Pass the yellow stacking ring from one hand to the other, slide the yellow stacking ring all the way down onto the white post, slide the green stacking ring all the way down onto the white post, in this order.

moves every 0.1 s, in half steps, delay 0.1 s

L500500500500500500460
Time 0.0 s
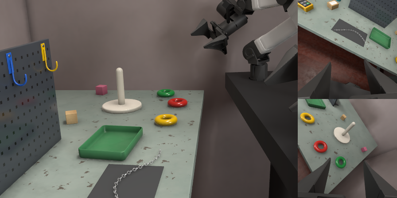C516 R541542569420555477447453571075 L552543396427568510474459588075

L496502505494510499460
L488506514484524499461
L479510523473540500500
L475514531466552500500
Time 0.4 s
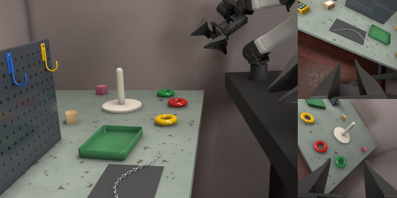C516 R541542569420555477447453571075 L550544399429569514488468594034

L473514537460560500500
L470512540458562501500
L470512540460562502500
L470510540459562505500
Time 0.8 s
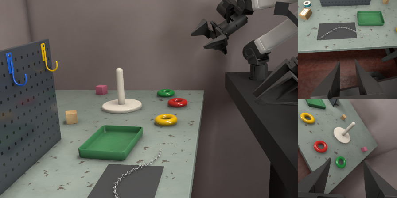C516 R541542569420555477447453571075 L544547406437574523528494596034

L468510541459564508500
L465508543458564511500
L462508543459562512500
L462510543459562512500
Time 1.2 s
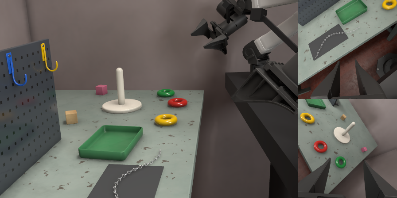C516 R541542569420555477447453571075 L538550414445578528566520572034

L459512542461564514500
L459512545462564516500
L458512548463562517500
L459512552464562519500
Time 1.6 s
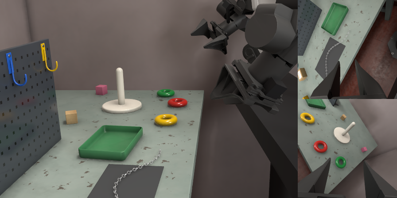C516 R541542569420555477447453571075 L531553423450581531586542530034

L456514555465562520500
L456516555467562522500
L457518559468562524500
L457522564467564526500
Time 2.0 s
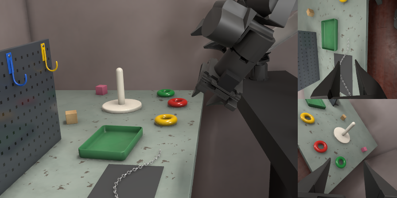C516 R541542569420555477447453571075 L523556434453582533581555481034

L459522565469562528500
L458522568470562530500
L459524572470562530500
L462526577471562531500
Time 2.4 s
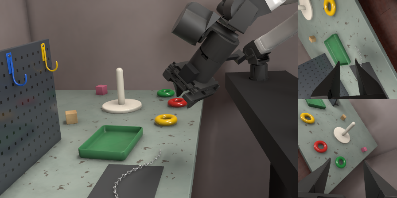C516 R541542569420555477447453571075 L516561448453580537552559439034

L463530582474562532500
L465532588475564533500
L468536591476564535500
L474536593478562538500
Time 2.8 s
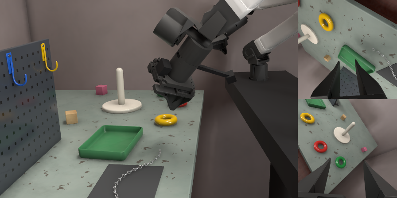C516 R541542569420555477447453571075 L509567464453577544507553415034

L478538595480562540500
L482542600481562541500
L485544605482560540500
L491546609484560542500
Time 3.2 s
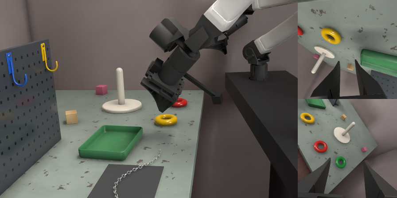C516 R541542569420555477447453571075 L506575483454570554459537416034

L493540595487552537500
L496532572491540529500
L499520546494524519500
L497510522497512510500
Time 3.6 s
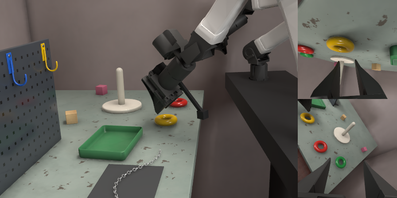C516 R541542569420555477447453571075 L505582497456566562431520430034

L497502510
hold
hold
L493508498499500498500
L488522494498500494500
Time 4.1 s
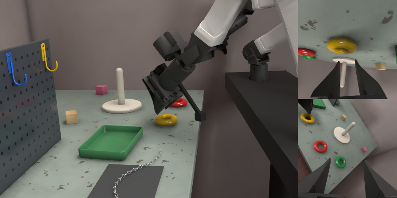C516 R541542569420555477447453571075 L505582498457565562430519431034

L490532493497502492500
L496538491
L501532494
L502522496
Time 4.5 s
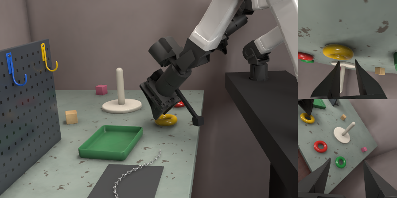C516 R541542569420555477447453571075 L504588497459568561430520431034

L499516496
L502514499499500498500
L502512499
hold
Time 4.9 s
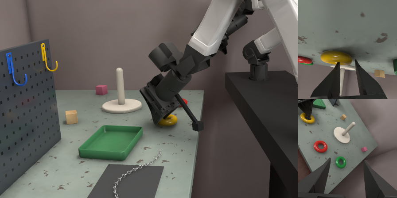C516 R541542569420555477447453571075 L504590497459568561431520431034

hold
R499500498503498500500 L500504500500500500466
R495502489512488503500
R492506479525478507500
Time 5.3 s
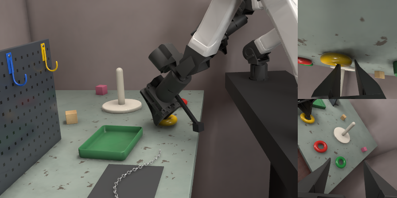C516 R541542569420555477447452570075 L504590497459568561431520431021

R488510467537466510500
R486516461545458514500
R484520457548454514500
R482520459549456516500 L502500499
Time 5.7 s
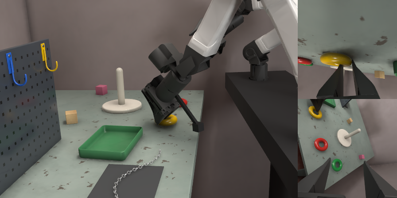C516 R539544562422556471438433540075 L504590497459568561431520431020

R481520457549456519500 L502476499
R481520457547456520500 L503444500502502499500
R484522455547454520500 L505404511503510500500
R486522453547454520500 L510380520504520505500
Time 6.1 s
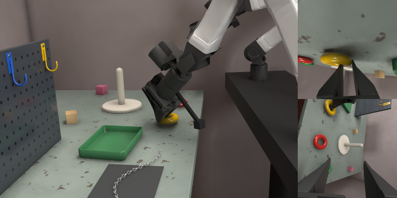C516 R536547553424555465443418495075 L505585496461569561430521432020

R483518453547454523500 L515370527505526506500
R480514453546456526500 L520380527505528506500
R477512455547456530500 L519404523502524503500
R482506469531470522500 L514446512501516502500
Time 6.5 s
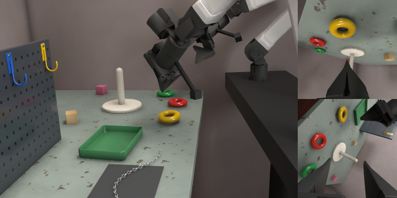C516 R533551544428556459464419454075 L508562501469566569419520445000

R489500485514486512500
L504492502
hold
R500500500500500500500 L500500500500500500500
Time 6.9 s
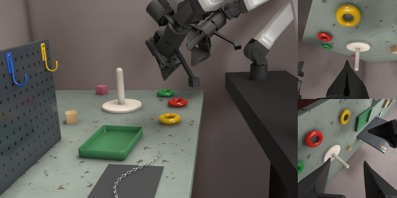C516 R532552541428555457474422443075 L509559502472566569417520448000

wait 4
L499528498500494500532
L495558496498486501500
L493592490497478500500
L493604488496476498500
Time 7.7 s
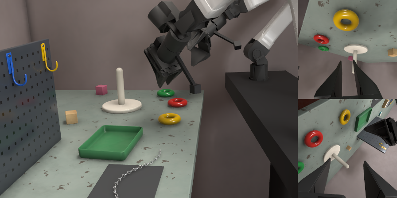C516 R532552541428555457474422443075 L507568501466566567421519441032

L495594486496478498500
L495570489497484500500
L496538495500490500500
hold
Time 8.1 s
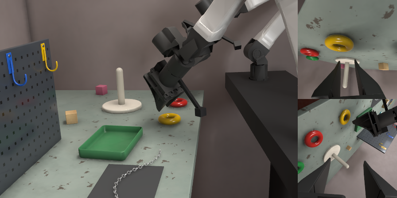C516 R532552541428555457474422443075 L506582499459568561429519432032

hold
hold
L503522498
L503536498497500500500
L506542498
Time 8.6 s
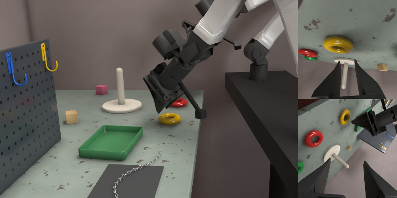C516 R532552541428555457474422443075 L506583499459567561429519432032

L503534498
L500526500
L500520500
L502516499
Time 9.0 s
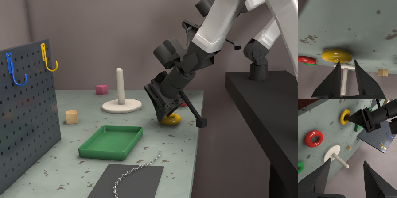C516 R532552541428555457474422443075 L506589499459568561429519432032

L503514498
L502512499
hold
hold
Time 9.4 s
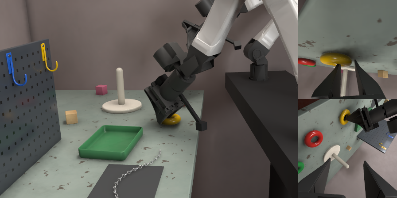C516 R532552541428555457474422443075 L507591499459568561429519432032

hold
L502504499498498501468
hold
L502506499499500498500
hold
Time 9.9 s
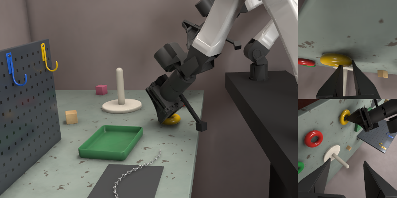C516 R532552541428555457474422443075 L506591499459568561429518432021

hold
hold
L503506500
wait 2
R497504492510490507500 L500476497
R494508482521478515500 L500442503500504500500
R490510473531468525500 L501404519501514502500
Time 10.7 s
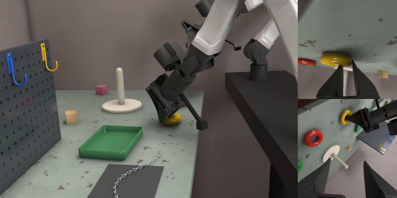C516 R532553539429554455482424437075 L507587498460569560429518432021

R486510468535462531500 L502382536504524505500
R482510466539460536500 L505376544505530506500
R482514466540460535500 L512384546505534504500
R480514465540458535500 L516404538504530502500
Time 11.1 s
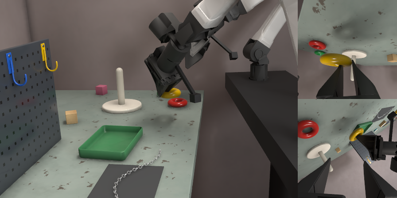C516 R529555533430551449517442420075 L508566506470567568417518447021

R480514465539458536500 L515424527502522503500
R477510462537458540500 L511452515502512503500
R480508460536460543500
R482508461536462543500
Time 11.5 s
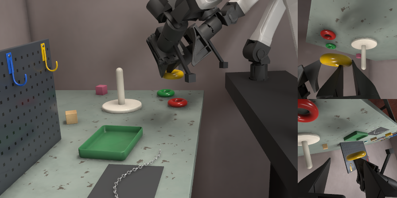C516 R526558526433547442551472419075 L510557509476566571413518455021

R484512465534464540500
R489512471528472531500
R495512479521480522500
R497508490511488512500
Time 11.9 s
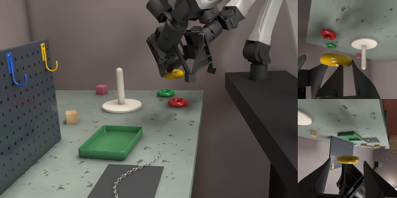C516 R523559520435543437570501428075 L510557509476566571413518454021

hold
hold
hold
R489500488
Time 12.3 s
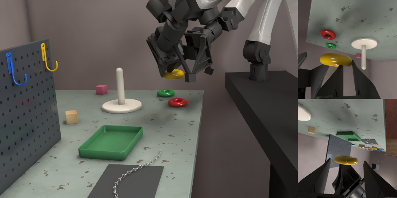C516 R523559519436543437571503430075 L510557509476566571413518454021

R475498476500500497500
R467498472499502496500
R467498472499502496500
R471498474
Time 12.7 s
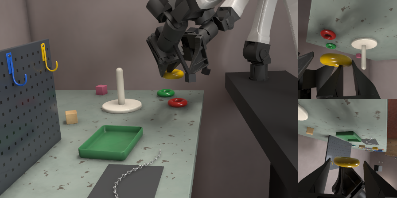C516 R518560515437545437571501430075 L510557509476566571413518454021

R471496474
R475496476
R479496478498500501500
R487496485
